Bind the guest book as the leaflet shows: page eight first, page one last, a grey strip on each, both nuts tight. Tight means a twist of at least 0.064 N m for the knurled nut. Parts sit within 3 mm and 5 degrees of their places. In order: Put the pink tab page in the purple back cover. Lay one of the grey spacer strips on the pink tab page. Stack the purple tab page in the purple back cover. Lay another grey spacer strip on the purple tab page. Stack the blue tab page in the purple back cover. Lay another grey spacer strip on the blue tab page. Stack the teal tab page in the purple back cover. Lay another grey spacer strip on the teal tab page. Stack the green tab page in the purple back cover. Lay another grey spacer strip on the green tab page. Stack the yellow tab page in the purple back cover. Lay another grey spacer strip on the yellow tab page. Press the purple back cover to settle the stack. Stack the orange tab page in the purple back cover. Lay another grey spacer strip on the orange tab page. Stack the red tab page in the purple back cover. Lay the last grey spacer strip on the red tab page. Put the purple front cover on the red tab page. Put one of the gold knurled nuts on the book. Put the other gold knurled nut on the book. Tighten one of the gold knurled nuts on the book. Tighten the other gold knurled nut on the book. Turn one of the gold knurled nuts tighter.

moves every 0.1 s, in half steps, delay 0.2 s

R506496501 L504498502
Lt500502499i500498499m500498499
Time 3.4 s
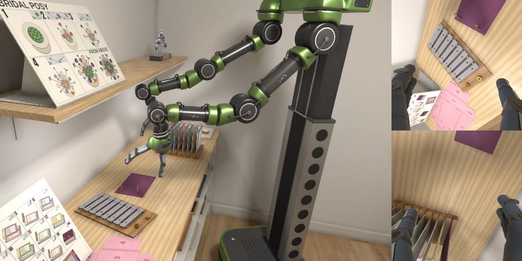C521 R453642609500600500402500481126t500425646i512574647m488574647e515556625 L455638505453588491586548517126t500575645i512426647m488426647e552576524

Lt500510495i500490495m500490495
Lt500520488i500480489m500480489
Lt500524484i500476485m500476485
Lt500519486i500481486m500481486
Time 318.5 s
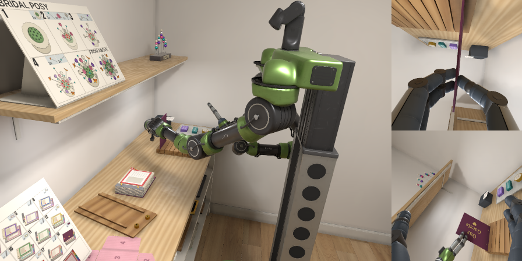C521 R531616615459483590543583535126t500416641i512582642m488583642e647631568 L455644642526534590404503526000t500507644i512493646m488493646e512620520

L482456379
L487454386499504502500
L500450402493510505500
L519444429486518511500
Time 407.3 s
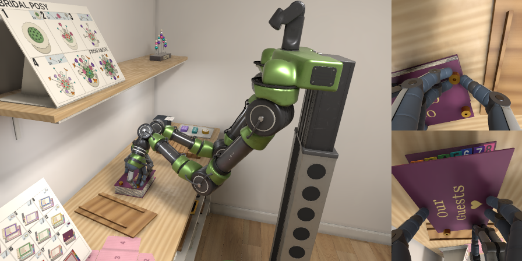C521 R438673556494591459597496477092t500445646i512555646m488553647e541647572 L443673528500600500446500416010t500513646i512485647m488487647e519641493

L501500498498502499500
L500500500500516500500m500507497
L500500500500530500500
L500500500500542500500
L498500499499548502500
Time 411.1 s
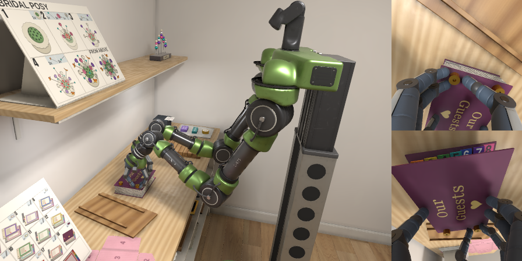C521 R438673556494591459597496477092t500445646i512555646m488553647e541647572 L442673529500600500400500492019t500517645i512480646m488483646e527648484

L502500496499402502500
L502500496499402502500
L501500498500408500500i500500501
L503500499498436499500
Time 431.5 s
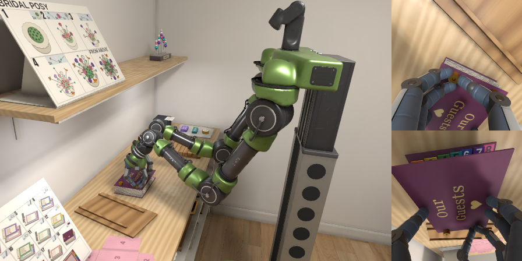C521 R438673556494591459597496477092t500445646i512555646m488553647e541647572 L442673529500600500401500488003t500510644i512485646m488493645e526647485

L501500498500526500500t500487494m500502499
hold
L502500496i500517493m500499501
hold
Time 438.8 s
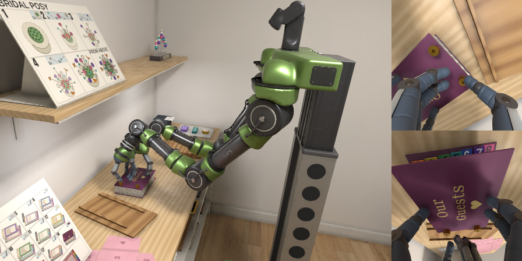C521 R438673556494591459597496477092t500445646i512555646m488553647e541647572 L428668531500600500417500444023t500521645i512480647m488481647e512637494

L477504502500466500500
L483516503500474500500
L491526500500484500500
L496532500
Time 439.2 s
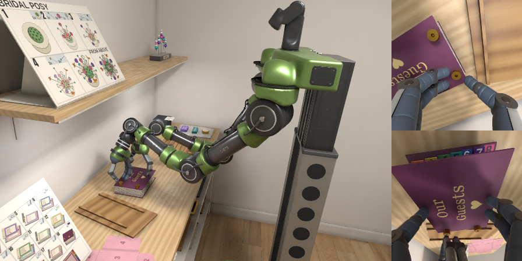C521 R438673556494591459597496477092t500445646i512555646m488553647e541647572 L424668532500600500431500427023t500521645i512480647m488481647e507631498

L498526499
L501516498
hold
hold
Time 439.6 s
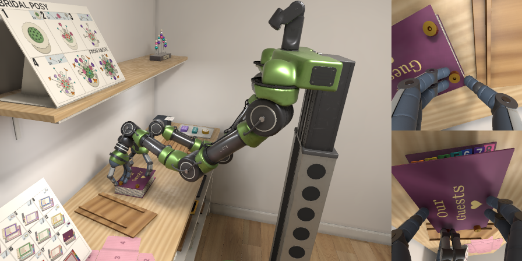C521 R438673556494591459597496477092t500445646i512555646m488553647e541647572 L423673532500600500435500424023t500521645i512480647m488481647e505630498

L503502499t500496500i500505500m500505500
L503502499500502500500t500495500i500506500m500506500
L503500499500514500500
L501500498500530500500t500495500i500506500m500506500
L501502498500542500500t500495500i500503500m500506500
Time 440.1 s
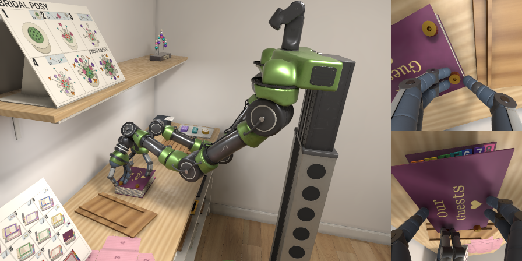C521 R438673556494591459597496477092t500445646i512555646m488553647e541647572 L423673532500600500435500424017t500518645i512483647m488484647e505630498

L501502498500546500500t500495500i500501499m500503499
L500502500500546500500t500498499i500504498m500503498
L500502500500548500500t500493496i500509497m500507497
L502500501500548500500t500488494i500512496m500512495
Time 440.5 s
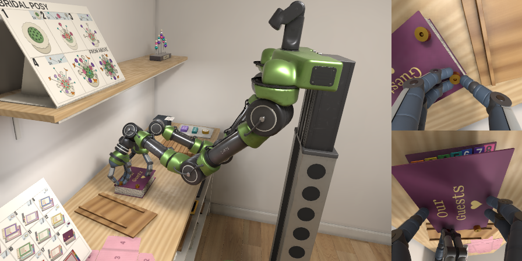C521 R438673556494591459597496477092t500445646i512555646m488553647e541647572 L423673532500600500421500438009t500513646i512486647m488488647e508633496

L502500501500548500500t500486493i500513495m500513495
L500500500500546500500
L500500500502546501500m500511496
L500498500502546501500
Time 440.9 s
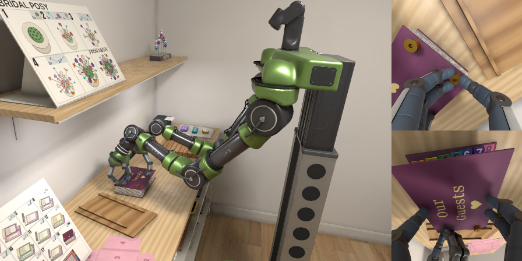C521 R438673556494591459597496477092t500445646i512555646m488553647e541647572 L423673532500600500408500462006t500512644i512488646m488490646e510636494

L502498501501548503500
L502500501499548502500
L502500501499544502500
L500498500500530500500
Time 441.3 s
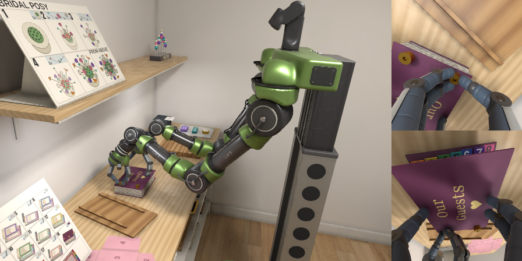C521 R438673556494591459597496477092t500445646i512555646m488553647e541647572 L423673533500600500401500488005t500512644i512488646m488490646e512638491

hold
hold
L501500498500502500500
hold
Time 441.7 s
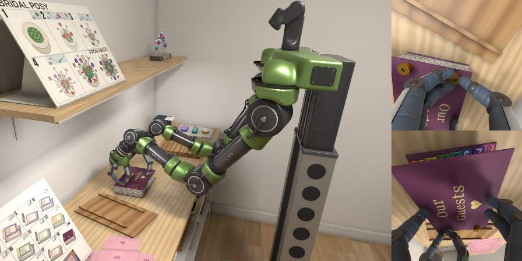C521 R438673556494591459597496477092t500445646i512555646m488553647e541647572 L423673533500600500400500508005t500512644i512488646m488491646e513639489

hold
Lt500490496i500509497m500508497
Lt500497499i500503499m500503499
Lt500501500i500499500m500499500
Lt500502500i500498500m500498500
Lt500503500i500497500m500497500
Lt500504500i500496500m500496500
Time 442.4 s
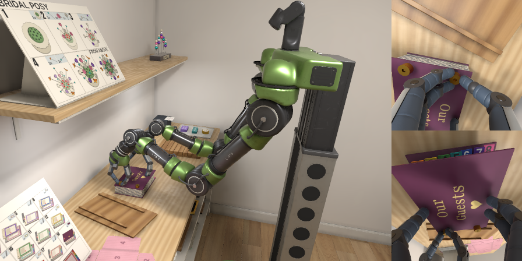C521 R438673556494591459597496477092t500445646i512555646m488553647e541647572 L423673533500600500400500509008t500513645i512487646m488489646e513639489

Lt500505500i500495500m500492500
Li500494500m500492500
Lm500492500
Lt500501501i500496501
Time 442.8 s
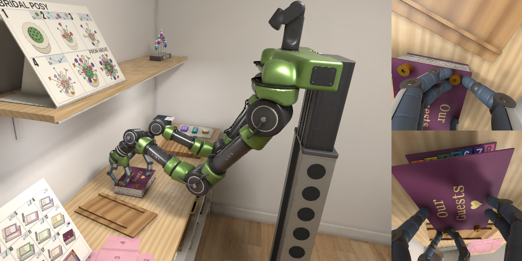C521 R438673556494591459597496477092t500445646i512555646m488553647e541647572 L423673533500600500400500509017t500518645i512483646m488484646e513639489

Lt500502501
Lt500497500i500502500m500503500
L502500501500494500500t500493497i500507498m500508498
L501500498500468500500t500489496i500510497m500511498
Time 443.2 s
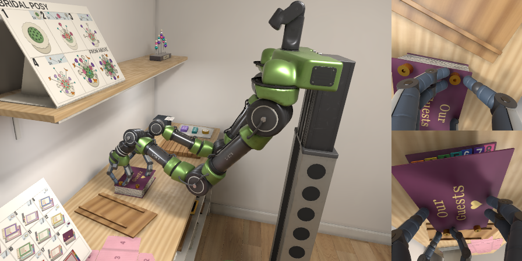C521 R438673556494591459597496477092t500445646i512555646m488553647e541647572 L423673533500600500400500509023t500519645i512480646m488478646e513639489

L501500498500440500500t500492497
L501498498500416500500t500507503i500496502m500497502
L504498497500408500500t500509503i500493502m500494502
L504498497499404502500t500510503i500492502m500493502
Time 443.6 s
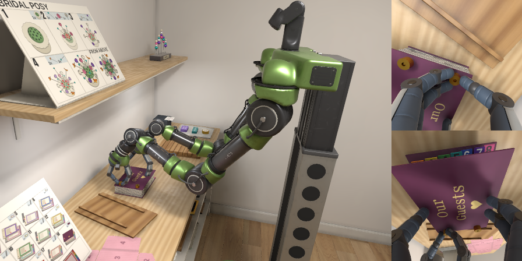C521 R438673556494591459597496477092t500445646i512555646m488553647e541647572 L423674532500600500401500489008t500513643i512487644m488487645e512639491

L502500496499410502500t500507502i500497501m500497501
L501500498499436502500m500499500
L501500498500466500500t500502501i500501500
Lt500498499
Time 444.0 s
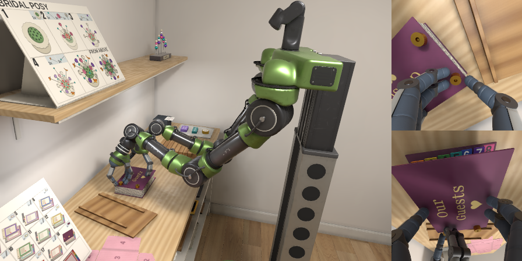C521 R438673556494591459597496477092t500445646i512555646m488553647e541647572 L423673532500600500421500439024t500522646i512480647m488481647e509634496

Lt500497499
Lt500497499
Lt500495500i500504500m500504500
L498500499t500494500i500505500m500505500
L496500498500502500500t500494500i500505500m500505500
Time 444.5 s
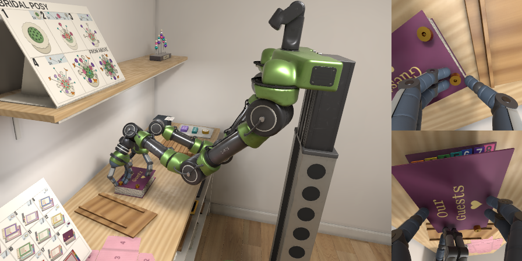C521 R438673556494591459597496477092t500445646i512555646m488553647e541647572 L423673532500600500427500432023t500521646i512481647m488481647e507632497

L496500498500516500500t500494500i500505500m500505500
L498500499500530500500t500499500i500505500m500505500
L499500502500542500500t500496498i500502499m500502499
L499502502500546500500t500489495i500508497m500507497
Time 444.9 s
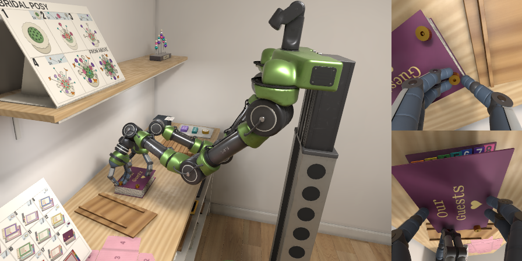C521 R438673556494591459597496477092t500445646i512555646m488553647e541647572 L423673532500600500425500434012t500515646i512485647m488486647e507632497

L499502502500548500500t500481491i500513494m500512494
L500500504502550501500t500479490i500514494m500515494
L501500507502550501500
L501500507502552501500i500504498
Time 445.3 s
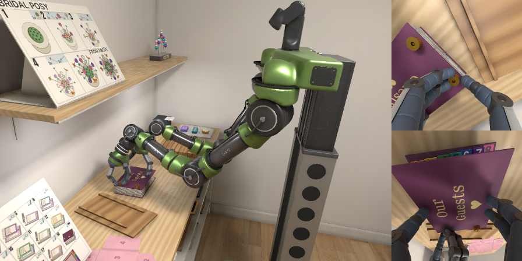C521 R438673556494591459597496477092t500445646i512555646m488553647e541647572 L423673531500600499411500453011t500516646i512490645m488485647e509635495

L503500508502552501500
L504500506502552501500
Rt500501500 L505500507502552501500
Ri500497501 L505500507502550501500
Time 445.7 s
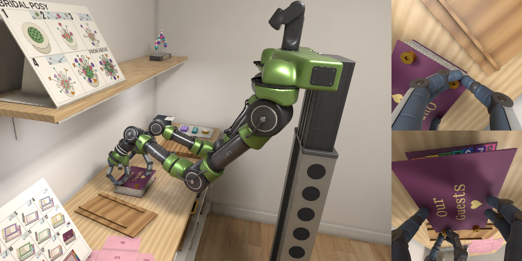C521 R438673556494591460597496477092t500445646i512556646m488553647e541647572 L422673531500600499402500479007t500516646i512500641m488483647e511637492

R505510498t500502500 L504500506502536501500t500485493i500501500m500517493
hold
hold
hold
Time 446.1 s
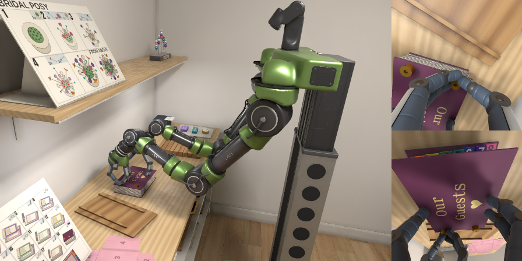C521 R438673556494591460597496477093t500444646i512556646m488553647e541647572 L422673532500600499400500506000t500510643i512499641m488485647e513639489

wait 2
Rt500501501i500498501
hold
Rt500501500
Rt500502500
Rt500504500i500496500m500498500
Rm500499500
Rt500503500i500497500
hold
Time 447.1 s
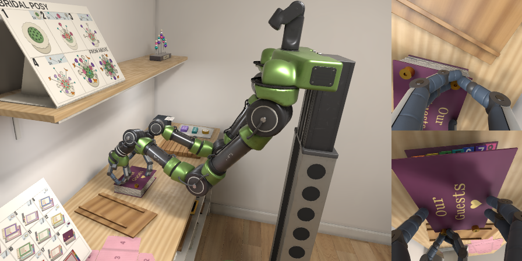C521 R438673556494591460597496477092t500444645i512556646m488552647e541647572 L422673532499600500400499508000t500509643i512500641m488485647e513639489

Rt500502501i500498501m500501500
hold
hold
Rt500501500
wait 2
Rm500501500
Lt500491496m500511496
L504500504501502498500t500498499i500501500m500503499
Lt500501500i500499500m500499500
L504500504t500502500i500497500m500498500
Lt500503500i500495501m500496500
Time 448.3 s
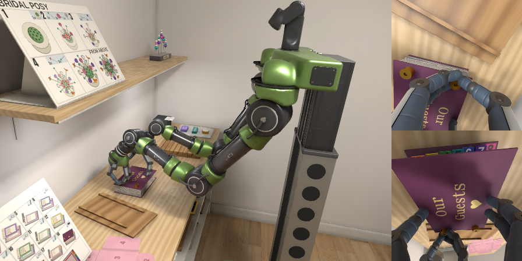C521 R438673556495591460597496477093t500444645i512555646m488554647e541647572 L422673532500600500400500509001t500511644i512500641m488485647e513639489

Lt500503500i500495501m500496500
Lm500496500
Lt500501499i500498500
hold
